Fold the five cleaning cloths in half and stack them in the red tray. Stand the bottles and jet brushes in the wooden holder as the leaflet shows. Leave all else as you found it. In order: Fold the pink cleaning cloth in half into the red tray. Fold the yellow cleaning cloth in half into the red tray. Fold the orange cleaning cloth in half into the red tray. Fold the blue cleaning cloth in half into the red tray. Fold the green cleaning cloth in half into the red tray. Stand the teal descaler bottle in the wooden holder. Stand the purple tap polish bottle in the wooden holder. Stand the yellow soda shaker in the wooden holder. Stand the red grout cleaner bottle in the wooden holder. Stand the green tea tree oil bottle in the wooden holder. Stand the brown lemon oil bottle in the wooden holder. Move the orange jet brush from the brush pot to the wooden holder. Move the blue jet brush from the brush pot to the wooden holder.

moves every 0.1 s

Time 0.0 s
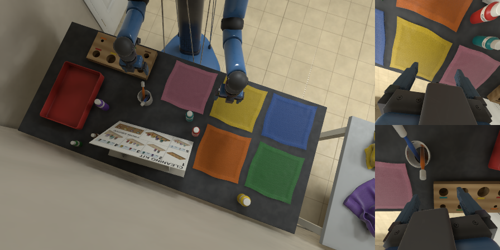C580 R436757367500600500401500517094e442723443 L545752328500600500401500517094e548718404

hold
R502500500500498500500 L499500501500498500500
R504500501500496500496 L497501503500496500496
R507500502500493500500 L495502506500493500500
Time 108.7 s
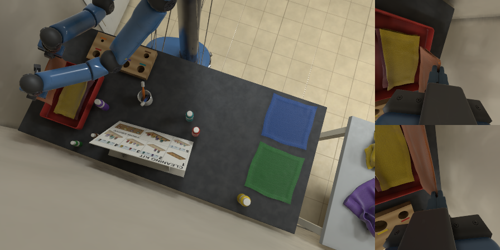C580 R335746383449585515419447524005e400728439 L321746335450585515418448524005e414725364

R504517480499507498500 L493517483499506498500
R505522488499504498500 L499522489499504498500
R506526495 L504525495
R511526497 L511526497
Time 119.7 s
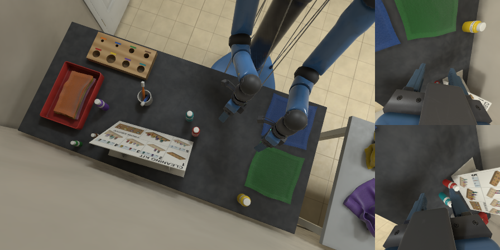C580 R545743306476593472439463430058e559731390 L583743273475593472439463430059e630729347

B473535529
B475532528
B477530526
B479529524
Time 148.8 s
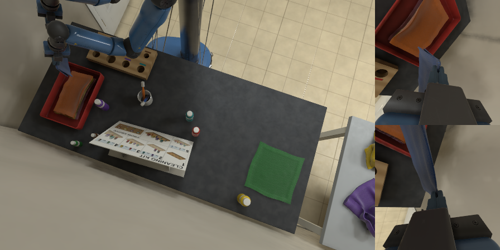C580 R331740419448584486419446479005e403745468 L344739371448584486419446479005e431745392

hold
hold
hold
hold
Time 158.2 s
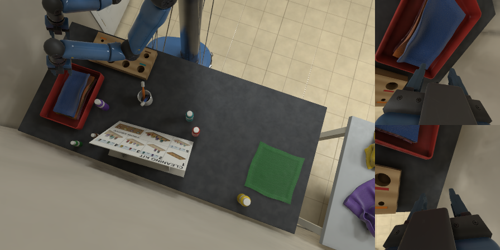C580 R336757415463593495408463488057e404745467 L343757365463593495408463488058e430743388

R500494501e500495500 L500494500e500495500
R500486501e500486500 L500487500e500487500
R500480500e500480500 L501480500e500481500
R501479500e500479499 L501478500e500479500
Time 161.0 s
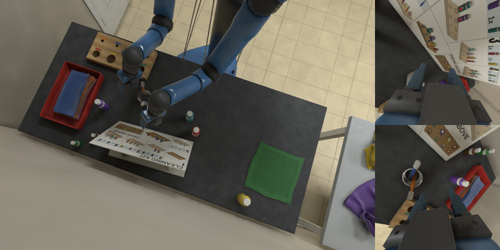C580 R432746339468593480421462451057e469734417 L458746297468593481421463451058e525732354

B476530534
B479527530
B483522525
B487517519
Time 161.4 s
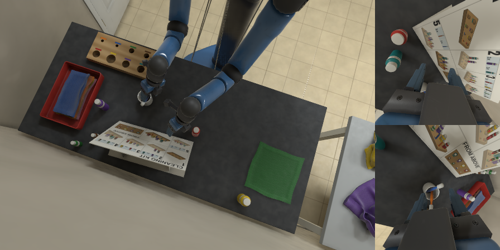C580 R455746329470593478426462444057e487734409 L485746289470593478426463444058e548732352

B492511513
B496506507
B499504503
B500508505
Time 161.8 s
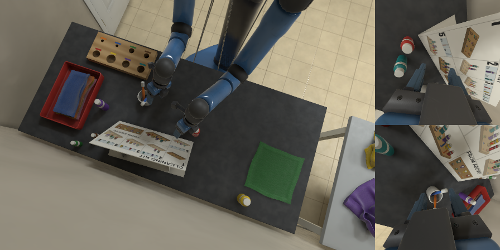C580 R460746327470593477427462443057e492734407 L491746288471593477427463443058e555732352

B500516512
B499526519
B498534525
B498541530
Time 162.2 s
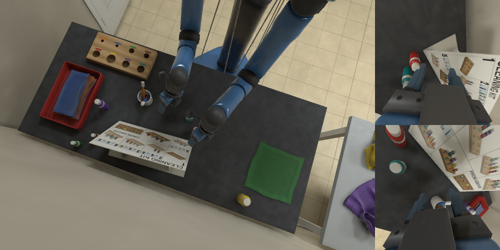C580 R477746314472593475431463438057e502734398 L511746277473593475431463438058e568732346

B498547534
B498551537
B497554539
B497556541
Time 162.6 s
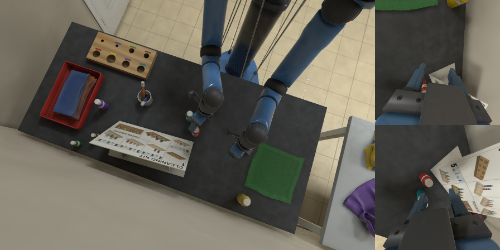C580 R507746295475593472437463431057e526734379 L544746262475593473437463431058e597732336

B497557542
B497557542
B497555541
B497552539
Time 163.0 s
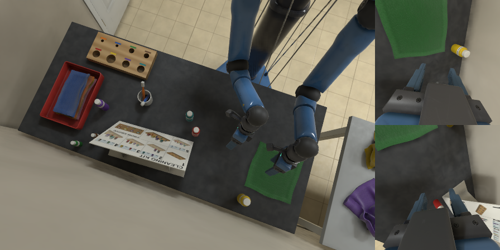C580 R553746274479593469448463423057e555734362 L595746246479593469448463423058e631732328

B497547536
B498542531
B499536526
B499529521
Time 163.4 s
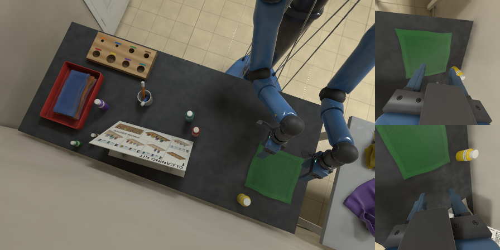C580 R584746265482593467456462419057e579734352 L628746241482593467455463419058e658732325

B500520515
B500511509
hold
hold
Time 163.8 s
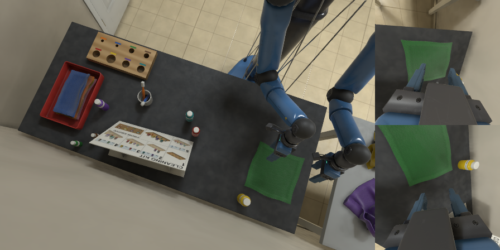C580 R591746263482593467457462418057e586734349 L635746240483593467457463418058e667732325

hold
hold
hold
R502505496502499499500 L503506497502499499500 B500500500
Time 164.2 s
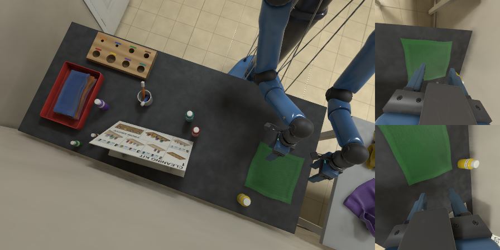C580 R590746263483593467457463417057e586734349 L635747240483593467457463417058e666732325

R500512492505499498500 L502512494505498498500
R498519487507498496500 L500519491507498497500
R498525484509497495500 L500524489509497495500
R499530482511496495500 L501530487511497495500
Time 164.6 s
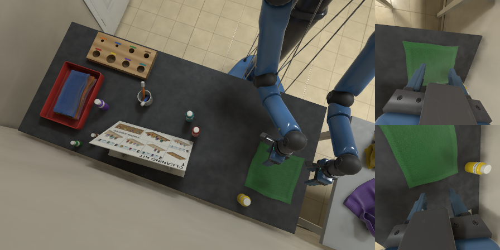C580 R589756257490597479459476412057e585731344 L635756236490597479459476412058e664729320

R501534482512496495500 L501534486512497495500
R501536485512497495500 L502536489512497495500
R500537488511498496500 L501537492510498496500
R499538494508499497500 L501539496508499497500
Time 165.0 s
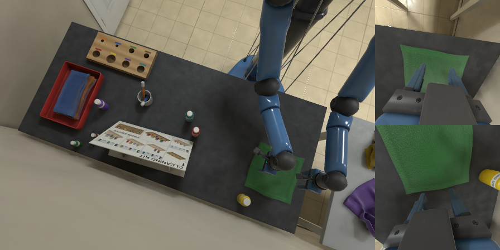C580 R589773250497600496461495408057e583722333 L635773231498600496461495408058e661720311

R499539499505499497500 L500539499505499498500
R500537500502500498500 L500536501503499499500
R500532500501500499500 L500532501
R500524500 L500524500500500500500
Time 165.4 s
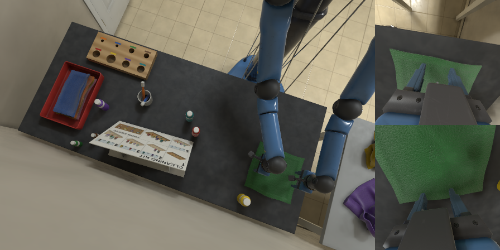C580 R589788250500600500462500408057e582719329 L635789231499600500462500408058e660715306

R500517500 L500517500
R500509500 L499508500
L500502501
hold
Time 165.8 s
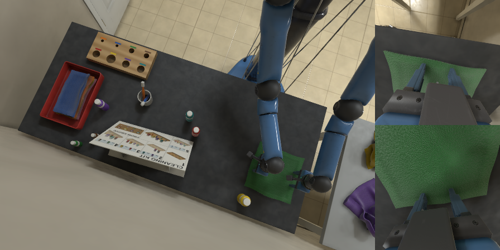C580 R589792250500600500462500408057e582718328 L635792231499600500462500408058e659713305

hold
L500500500
hold
R501500501
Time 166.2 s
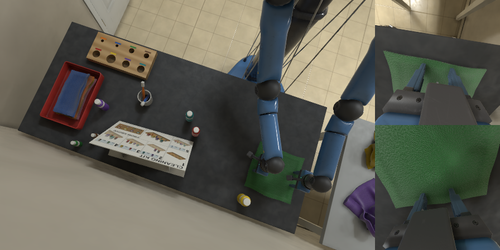C580 R589792250500600500462500408057e582718329 L635792231499600500462500408058e659713305

hold
hold
R500499500
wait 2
R500501500
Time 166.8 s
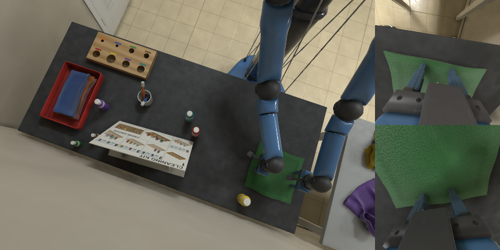C580 R589792250500600500462500408057e582718329 L635792231499600500462500408058e659713305

R500502500 L500502501
R500503500 L500503501
R500503500 L500503500
R500503500 L500502500
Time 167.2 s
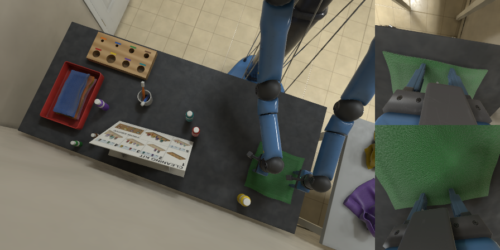C580 R589793250500600500462500408057e582717328 L635793231499600500462500408058e659713305

R500503500 L500503500
R500504500
hold
hold
hold
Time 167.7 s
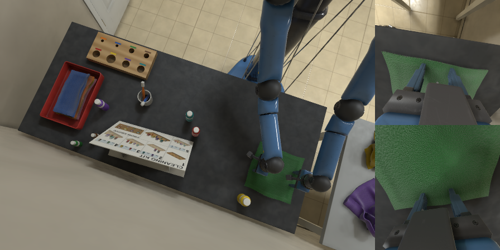C580 R589793250500600500462500408057e582717328 L635793231499600500462499408058e659712304

R500504500500500500494 L500503500501500500493
hold
hold
L500503500500500500504
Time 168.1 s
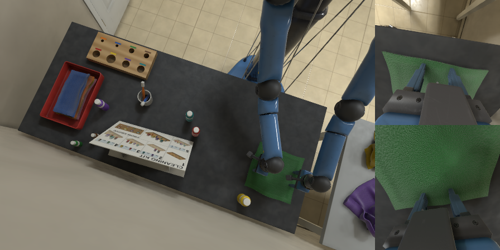C580 R589793250500600500462500408053e582717328 L635793231499600500462500408058e659711304

hold
hold
R500504500500500500492 L500504500500500500492
hold
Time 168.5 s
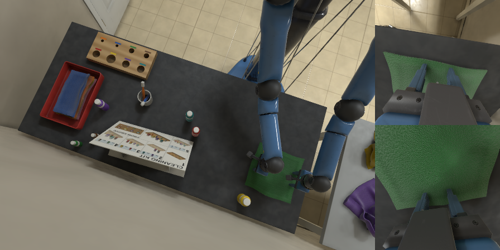C580 R589793250500600500462500408046e582717328 L635793231499600500462500408052e659712304

L500503500
hold
hold
hold
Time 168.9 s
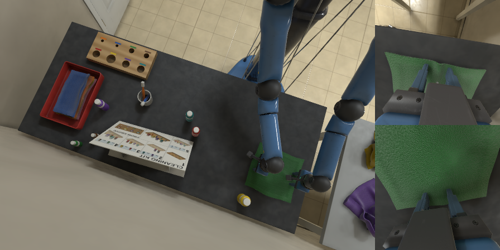C580 R589793250500600500462500408046e582717328 L635793231499600500462500408046e659712304

R500504500501500500492 L500504500500500500492
hold
R500505500500500500500 L500503500
hold
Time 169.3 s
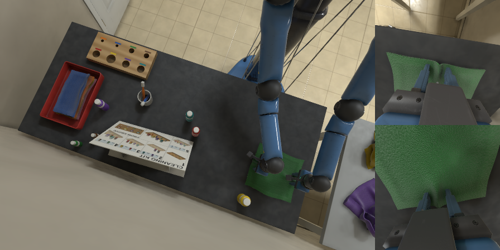C580 R589793250500600500462500408040e582716327 L635793231499600500462499408039e659712304

R500504501
hold
R500505501500500500492 L500504500501500500492
hold
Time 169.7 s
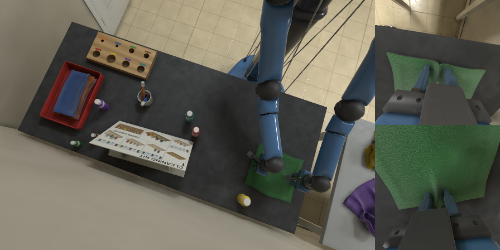C580 R589793250500600499462499408033e582717328 L635793231500600500462500408039e659711303

hold
L500503500
hold
hold
R500504500501500500492 L500504501500500500493
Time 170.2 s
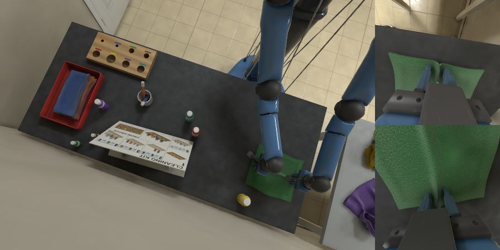C580 R589793250500600500462499408033e582717328 L635793231499600500462500408032e659711303

hold
hold
R500505501
hold
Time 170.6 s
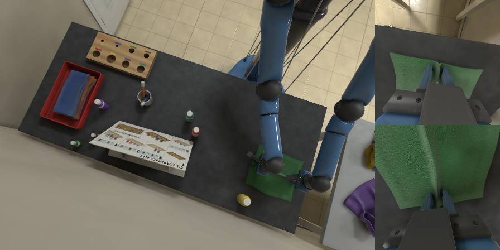C580 R589793250500600500462500408027e582716327 L635793231499600500462499408026e659712304

hold
R500505501500500500492 L500504501501500500492
hold
hold
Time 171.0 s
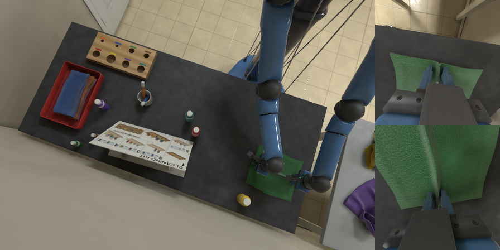C580 R589793250500600500462499408020e582717328 L635793231499600500462500408026e659711303

hold
hold
L501503500
R500505501501500500490 L501503500500500500492
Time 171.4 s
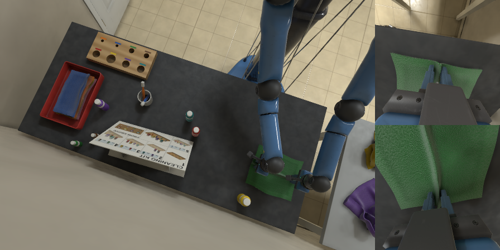C580 R589793250500600500462499408020e582717328 L635793231499600500462500408019e659711303

R500505501501500500490
R499505501500500500490 L500504501
hold
hold
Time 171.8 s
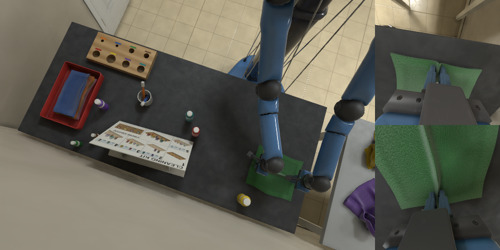C580 R589793250500600499462499408012e582717328 L635793231499600500462499408013e659712304

hold
R500505501501500500494 L501503501501500500494
R500505501501500500494 L501503501501500500494
R500505501500500500494 L500504501500500499494
hold
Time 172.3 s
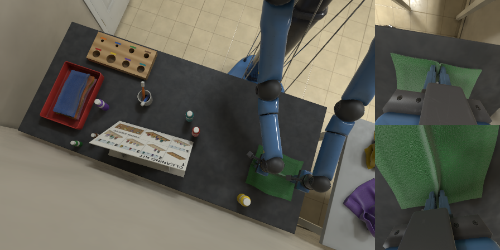C580 R589793250500600500461500408012e582717328 L635793231499600500462500408013e659712304

L500503501501500500494
hold
L501504501
R499504501
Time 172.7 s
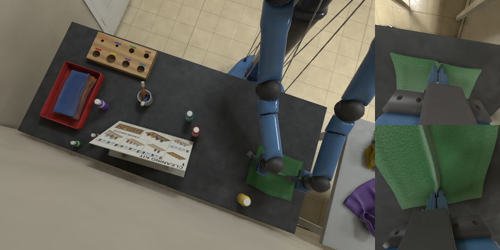C580 R589793250500600499461499408007e582717328 L635793231500600500462500408006e659711303

L501504501500500500490
hold
R500505501
hold
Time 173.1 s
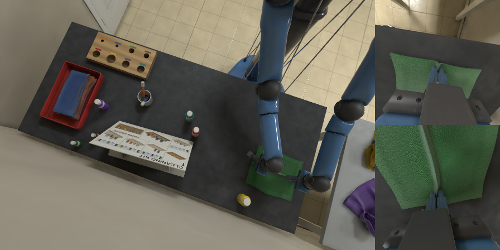C580 R589793250500600499461499408007e582717328 L635793231499600499462499408005e659712304

L501503501
R500504501
L501504501
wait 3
L501503502
R500505501
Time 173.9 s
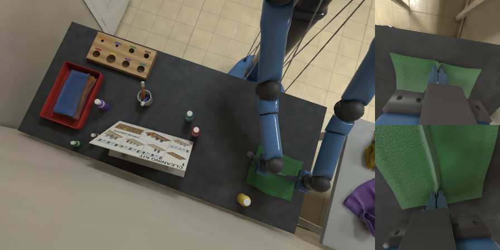C580 R589793250500600499461499408007e582717328 L635793231499600499462499408005e659712304

hold
R500504501
L501504501
hold
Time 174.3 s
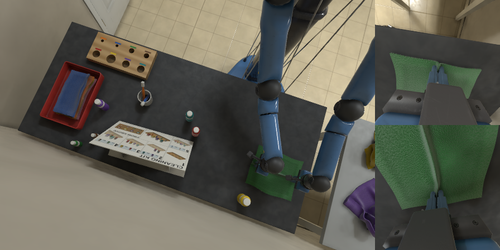C580 R589793250500600499461499408007e582717328 L635793231499600499462499408005e659712304

hold
L501503501
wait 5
L501504501
hold
hold
L501503501
R500505501
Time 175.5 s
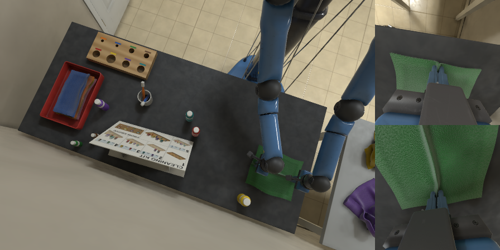C580 R589793250500600499461499408007e582717328 L635793231499600499462499408005e659712304

hold
hold
R500504501 L501504501
hold
hold
hold
L501503501
R500505501
hold
hold
R500504501 L501504501
hold
hold
hold
R500505501 L501503501
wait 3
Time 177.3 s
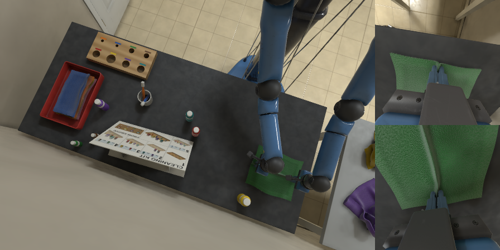C580 R589793250500600499461499408007e582717328 L635793231499600499462499408005e659712304

R500499501 L501498501
R500493501 L501492501
R500486500 L501485501
R500479500 L500479501
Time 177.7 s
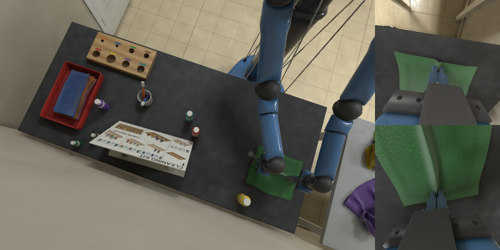C580 R589790250500600500462500408006e582718329 L635790231500600500462500408005e660714306

R500474501499500501490 L500474501499501500500
R499470500497500501500 L499469499497501501500
R499466499495500502500 L499467499495500502500
R499464498493500503500 L500464498493500503500
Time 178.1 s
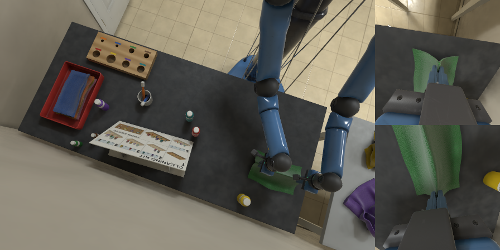C580 R589775250497600494462493408005e582722332 L635775231497600494461493408005e661719310

R500463498491500504500 L500463498491500504500
R500462500489500505500 L500463499489500504500
R500462501488501505500 L500462501488500505500
R500463503487501505500 L501462503487500505500
